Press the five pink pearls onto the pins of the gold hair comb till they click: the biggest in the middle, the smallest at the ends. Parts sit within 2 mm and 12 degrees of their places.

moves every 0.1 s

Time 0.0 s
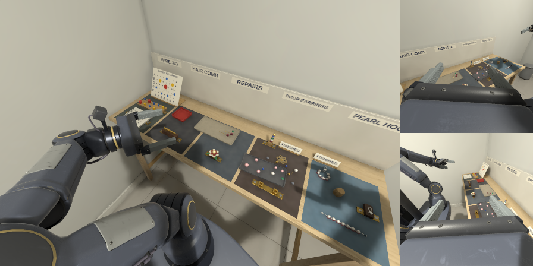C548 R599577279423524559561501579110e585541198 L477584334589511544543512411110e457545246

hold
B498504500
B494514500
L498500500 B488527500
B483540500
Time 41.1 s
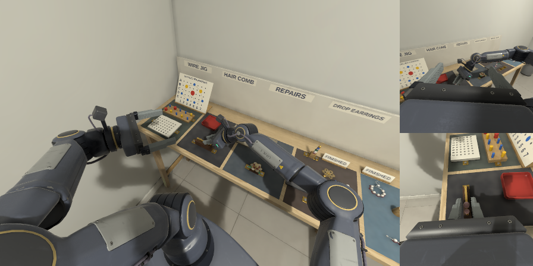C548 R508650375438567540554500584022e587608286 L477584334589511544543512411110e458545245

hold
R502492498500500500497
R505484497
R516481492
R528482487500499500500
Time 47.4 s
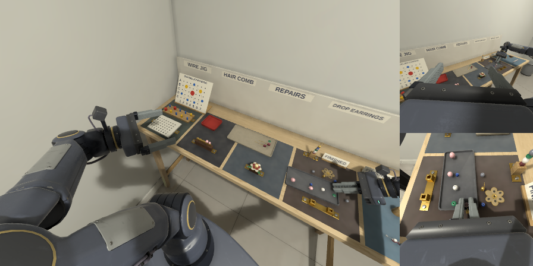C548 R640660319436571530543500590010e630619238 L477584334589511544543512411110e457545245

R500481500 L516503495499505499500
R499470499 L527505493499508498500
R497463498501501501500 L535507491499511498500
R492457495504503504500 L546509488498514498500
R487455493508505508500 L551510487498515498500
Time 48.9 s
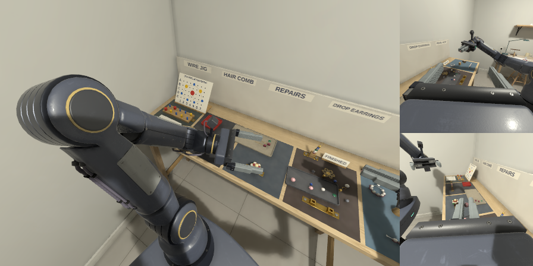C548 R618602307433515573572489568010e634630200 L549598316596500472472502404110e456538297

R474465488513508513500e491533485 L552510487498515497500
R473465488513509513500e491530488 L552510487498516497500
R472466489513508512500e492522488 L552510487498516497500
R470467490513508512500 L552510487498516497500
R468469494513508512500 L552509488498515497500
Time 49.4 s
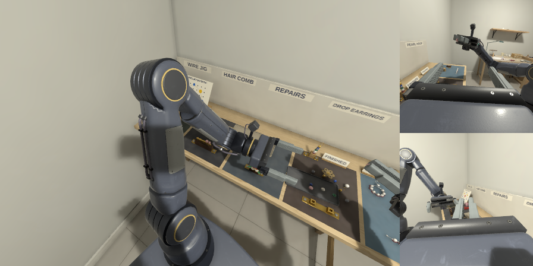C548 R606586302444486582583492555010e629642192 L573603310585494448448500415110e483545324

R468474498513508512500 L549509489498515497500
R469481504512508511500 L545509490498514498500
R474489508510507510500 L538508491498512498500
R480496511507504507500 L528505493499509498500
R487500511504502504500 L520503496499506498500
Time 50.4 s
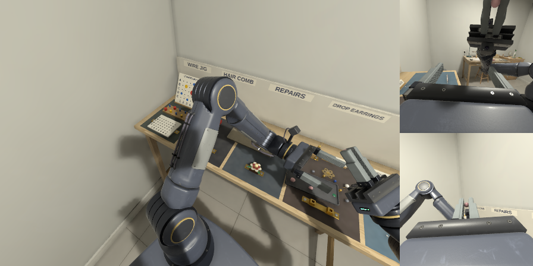C548 R589578307463458583591500541010e630643195 L601608303566488426425500434110e509559335

L499500500
L498500500
R500501503499499498500 L492498501500498500500
R502502506496498495500 L483496503501495500500
R503506510493498493500 L473494506501492501500
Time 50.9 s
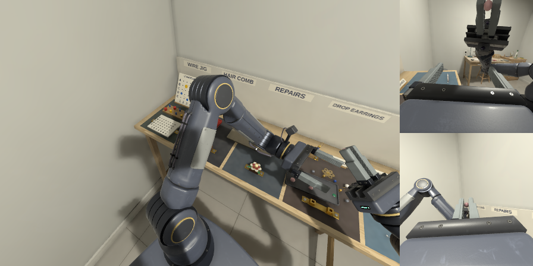C548 R589578308461460583591499542010e630643196 L599608304567488427426500432110e506557334

R503510513491497490500 L465492508501490502500
R504515515490496488500e505484508 L457491510502487502500
R506519516488496487500 L450490512502485503500
R505522515487496486500 L447489512502484503500
R505524513486495485500 L447489512502484503500
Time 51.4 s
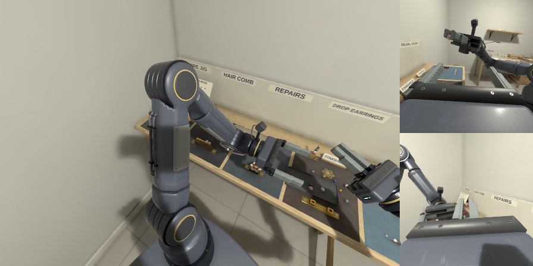C548 R592587316449487585586489549010e633634199 L576603310584494446446499416110e482545324

R505524512486495486500 L448489512503485502500
R505525511486496486500 L447489512503485502500
R505525511487496485500 L446488512502484503500
R505526510487496485500 L446488512502484503500
R505526509487495486500 L447489512502485502500
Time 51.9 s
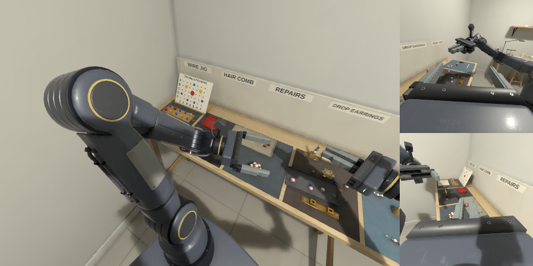C548 R595599322443518580578481559010e635621205 L551598316595499470470501405110e456538296

R505526508487495486500 L447489513502485502500e472506433
R505526507487496486500 L447489514502485503500e480509431
R505526506487496485500 L446489513502485503500
R506526506487496485500 L445489513502484503500
R506526506487496486500 L445489513502484503500
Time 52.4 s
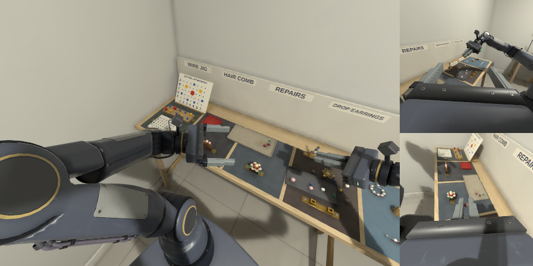C548 R599613326446550568567478571010e635609214 L524593323600504498498504400110e448542263

R505526506486496486500 L444489514502484503500
R505527505486495485500 L442489514502484503500
R505526504487495485500 L443489514502484503500
R506527504487495486500 L444488513502484504500
R506526503487496486500 L450490511502486503500
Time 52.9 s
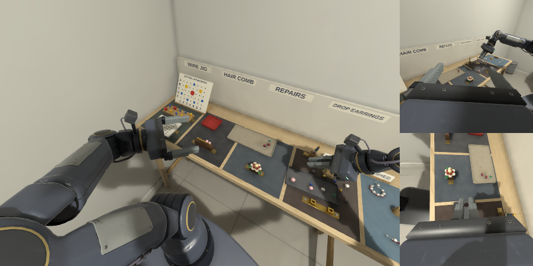C548 R602627329457577548555481581010e632600226 L495587330596508527527509404110e455546246

R505526502487496486500 L457492510502489502500
R505526502487495485500 L466494508501491502500
R505525502487495485500 L477495505500494502500
R505525501487495485500 L486496502500496501500
R505525500487496486500 L492498501501498500500
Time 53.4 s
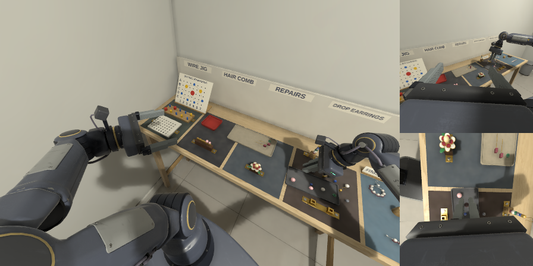C548 R605641330476594524544488589010e626595240 L478584334590511543542512410110e457546245

R505525499487496486500
R505524499488496486500
R504524499490496488500
R502524499493497491500
R501521499496498495500
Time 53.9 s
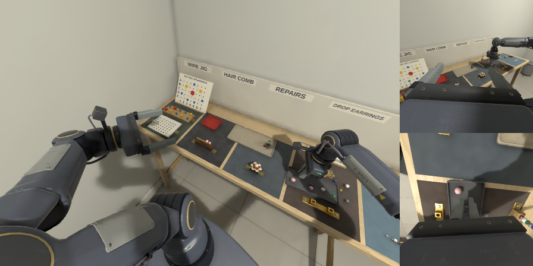C548 R608656330499600501535499593010e620595252 L477584334589510544543512411110e457546245

R500518499
R500513499
R500507499
hold
hold
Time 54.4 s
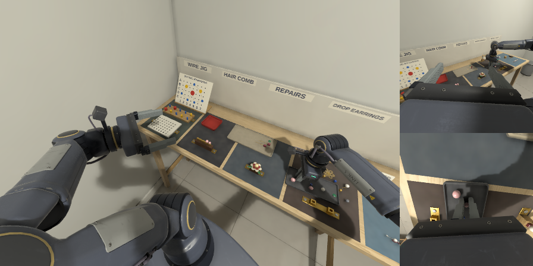C548 R608662330500600500535500594010e621597253 L477584334589511544543512411110e457546245

hold
hold
hold
L499499498
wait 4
R499500499500500500510
R499500499500500500507
hold
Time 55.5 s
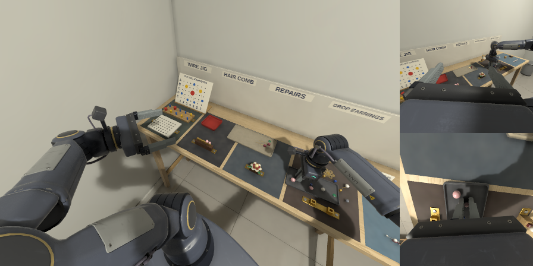C548 R608662330500600500535500594017e621597253 L477584334589510544543512411110e457546245

hold
R500498500
R500494499
R499489499
R499489499
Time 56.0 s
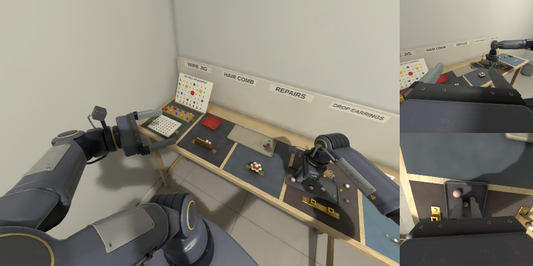C548 R608660330500600500535500594017e620596253 L477584334589511544543512411110e457546245

R500492500500503500500
R500496499500513500500
R500497499500526500500
R499499499500539500500
R499499499501549500500
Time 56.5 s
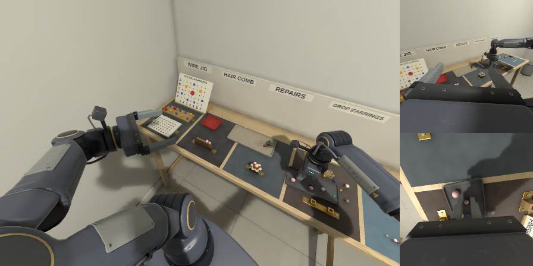C548 R608658330500600500557500582017e619594253 L477584334589510544543512411110e457546245

R500499499501554500500
R500499499500554500500e498495500 L499499498
R500500499500555500500
R499500499500553500500
R499499499500545500500
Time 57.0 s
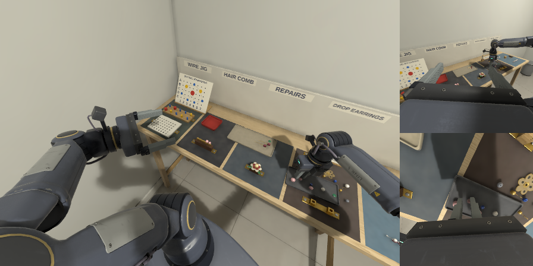C548 R608658330500600500600500491017e618591253 L477584334589510544543512411110e457546244

R500498499500536500500
R500499499500521500500
hold
hold
hold
hold
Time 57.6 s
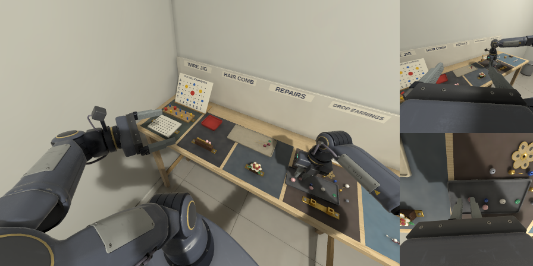C548 R608658330500600500591500458017e617589253 L477584334589510544543512411110e457546244

hold
hold
R500499498
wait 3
R502500496
R504500493
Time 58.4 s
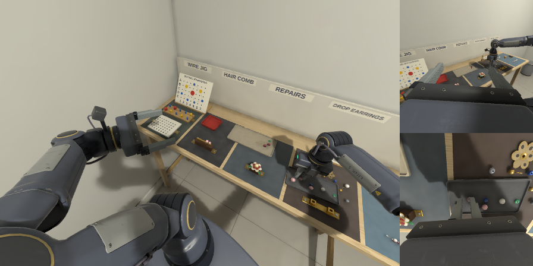C548 R608658330500600500591500459017e618589253 L477584334589510544543512411110e457546244

R504499493
R502498495
R501499497
hold
hold
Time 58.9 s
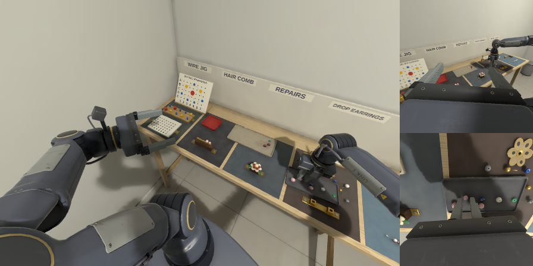C548 R609658328500600500591500459017e619589251 L477584334589510544543512411110e457546244

hold
R499500499500500500489
R499501499501500500483
hold
R500501499
hold
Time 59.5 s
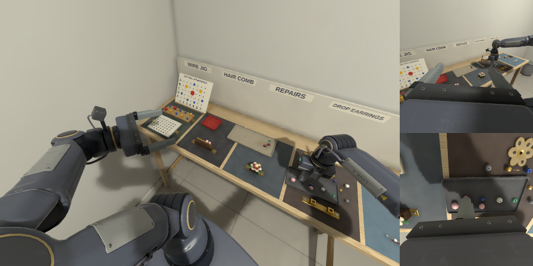C548 R609659328500600500591500459000e619589251 L477584334589510544543512411110e457546244

R499502500
hold
R500501499
R500500499
hold
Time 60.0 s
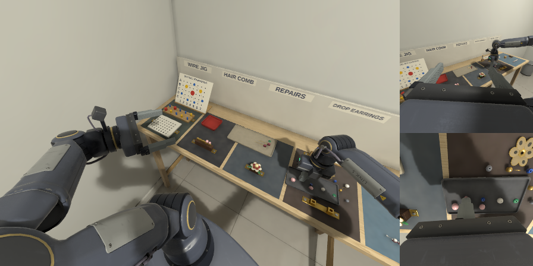C548 R609659328500600500591500459000e619589251 L477584334589510544543512411110e457546245

hold
hold
R500500500
R501501501
R502501502
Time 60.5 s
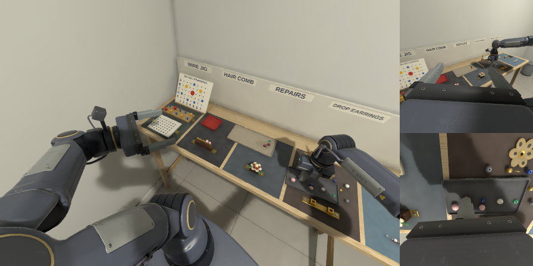C548 R610659328500600501591500459000e619589251 L477584334589510544543512411110e457546245

R502501503
R503501505
R503501505
R503501504
R503501504
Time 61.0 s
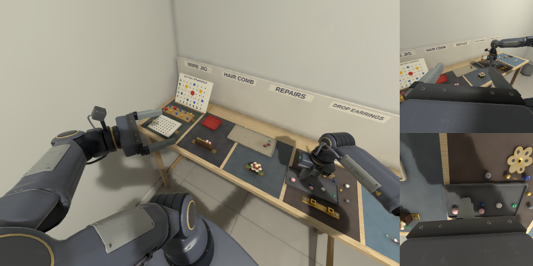C548 R611659331500600501591500459000e618590253 L477584334589510544543512411110e457546244

R502501503
R501501502
hold
hold
hold
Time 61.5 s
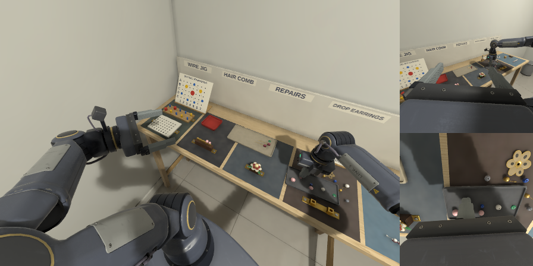C548 R612659332500600500591500458000e618591254 L477584334589510544543512411110e457546245

R500499499
R500498499
R499495498
R498492497500500500519
R498492496
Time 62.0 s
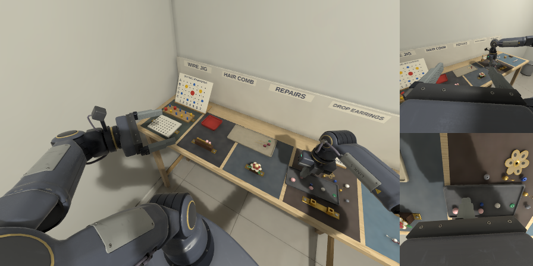C548 R612657331500600500591500459000e617590254 L477583334589510544543512411110e457546244

R498494497
hold
hold
R499499499
hold
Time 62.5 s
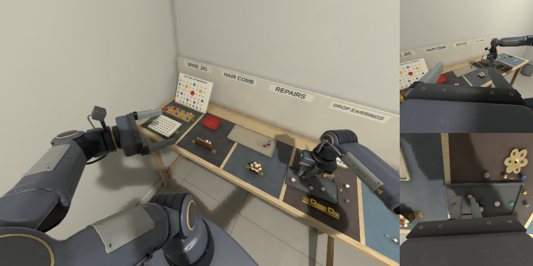C548 R611656331500600500591500459019e617589253 L477584334589510544543512411110e457546244

hold
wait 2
R500499499499503500500
R501500499499506501500
R502500499498509502500
R503501499497512503500
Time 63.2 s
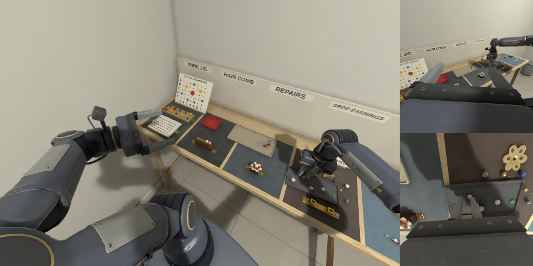C548 R612657331498600498588501452019e617590254 L477584334589510544543512411110e457546244

R502501500496516504500
R502501500496518504500
R503501499496518504500
R503501499496519504500
R503501499496519504500
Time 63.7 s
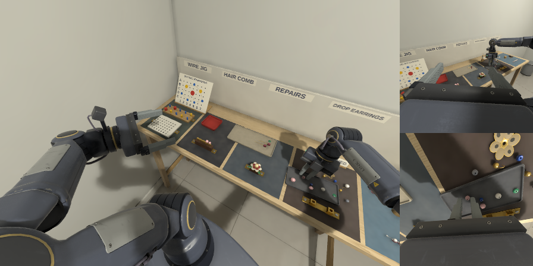C548 R613658331489599493568502427019e616592257 L477584334589511544543512411110e457546244

R503500499496518504500
R503501499496517504500
R502500500497514503500
R501500499498510502500
R501500499498508502500
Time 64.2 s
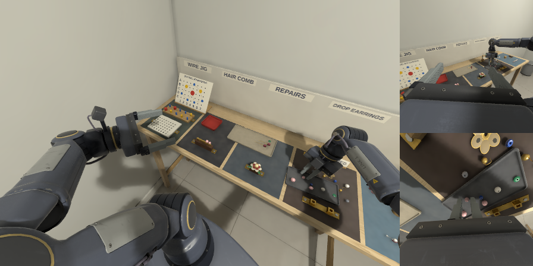C548 R615658331481598491547501412019e615595259 L477584334589511544543512411110e457546244

R501500499499505501500
hold
R500499499500501500500
hold
hold
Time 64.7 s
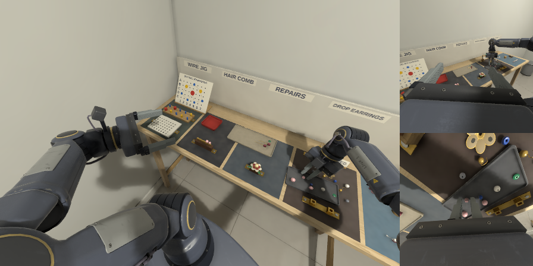C548 R615658331479597491541500409019e615595259 L477584334589510544543512411110e457546244

hold
R499504499
R500508499
R500508498
R501505499
R500502499
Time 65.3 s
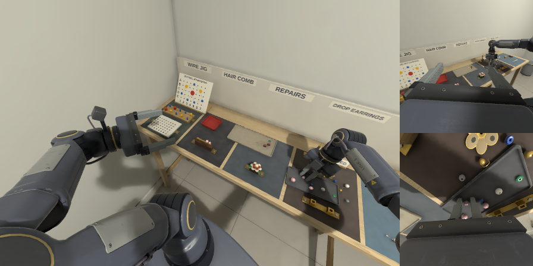C548 R615661331479597491541500409019e616597259 L477584334589510544543512411110e457546244

hold
R499499499500500500491
hold
hold
hold
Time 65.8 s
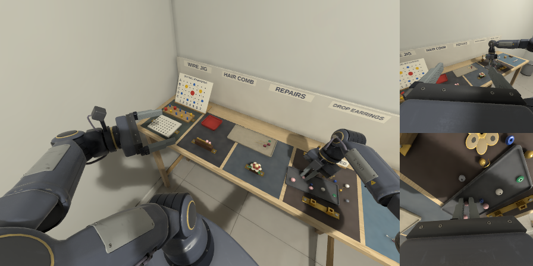C548 R615662331479597491541500409011e616597259 L477584334589510544543512411110e457546244

R500499499
R500498499
R500497499
R500496499502499497500
R499496499503499495500
R499496499504499492500
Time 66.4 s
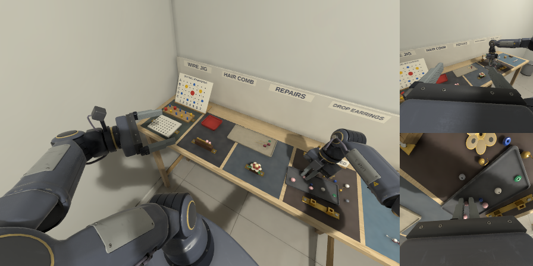C548 R615660331483598493542500409011e616595258 L477584334589510544543512411110e457546244

R499497500506499489500e504488488
R500497500508499486500
R500497499509499484500
R499497499509498483500
R499497499509498483500
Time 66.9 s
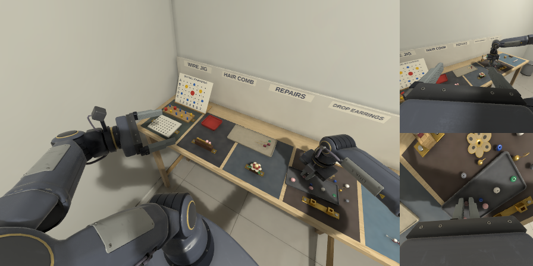C548 R615659331511599507545501411011e617586251 L477584334589510544543512411110e457546245

R499498499510498483500
R499498499510498483500
R499498499509499483500
R499498499509499483500
R499498499509498483500
